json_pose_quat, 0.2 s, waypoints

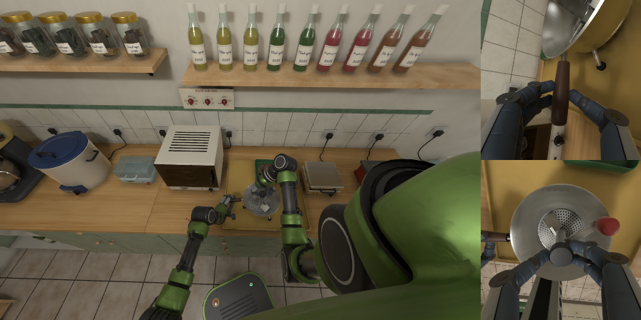R 442 -288 1043, 1 0 -100, -18 -98 0, 28, tips 0 -24 146, 12 21 147, -12 21 147. L 490 -142 984, 55 -71 -44, -48 16 -87, 17, tips 0 18 145, 12 -16 146, -12 -15 146. Base. Camera 104 -30 1824, 58 -24 -78, -38 -92 0
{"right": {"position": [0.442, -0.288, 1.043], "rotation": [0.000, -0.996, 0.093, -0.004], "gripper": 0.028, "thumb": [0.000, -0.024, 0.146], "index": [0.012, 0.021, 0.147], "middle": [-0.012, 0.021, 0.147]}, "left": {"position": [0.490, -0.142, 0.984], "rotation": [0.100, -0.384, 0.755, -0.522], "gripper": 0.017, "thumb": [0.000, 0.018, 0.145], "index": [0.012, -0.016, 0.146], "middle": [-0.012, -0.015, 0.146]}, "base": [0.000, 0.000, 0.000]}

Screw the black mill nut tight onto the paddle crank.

{"right": {"position": [0.442, -0.288, 1.044], "rotation": [0.000, -0.976, 0.217, -0.004], "gripper": 0.009, "thumb": [0.000, 0.001, 0.134], "index": [0.012, 0.001, 0.139], "middle": [-0.012, 0.002, 0.139]}, "left": {"position": [0.489, -0.142, 0.984], "rotation": [0.097, -0.389, 0.752, -0.524], "gripper": 0.002, "thumb": [0.000, 0.004, 0.140], "index": [0.012, -0.005, 0.142], "middle": [-0.012, -0.004, 0.141]}, "base": [0.000, 0.000, -0.001]}
